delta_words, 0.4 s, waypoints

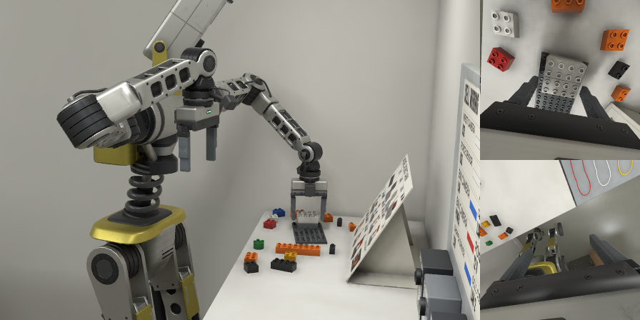R -85 317 1451, 0 100 0, -40 0 -91, 110. L 225 642 2121, 0 100 1, 100 0 -1, 81. Base. Camera 687, 0 21 98, 100 -1 0

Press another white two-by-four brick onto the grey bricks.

R right 0 L right 1 up 6 away 1 open 1 B500500500
